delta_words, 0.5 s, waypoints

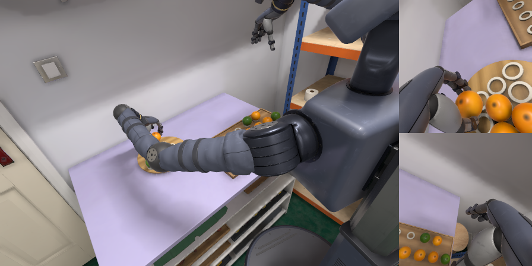R 218 253 844, 0 100 0, -38 0 92, 96, tips 15 -12 123, 21 106 124, 4 106 125, -13 107 122, -28 104 102. L -286 609 781, 0 100 1, -56 1 -83, 42, tips 15 -18 124, 24 -74 125, 6 -74 125, -10 -43 56, -22 -42 51. Base. Camera 706, -7 62 78, 99 11 0

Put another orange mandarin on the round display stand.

R right 0 L left 31 down 15 near 7 cw 3 close 15t501482496i499509498m500509497r500501500l500500500 B500500500
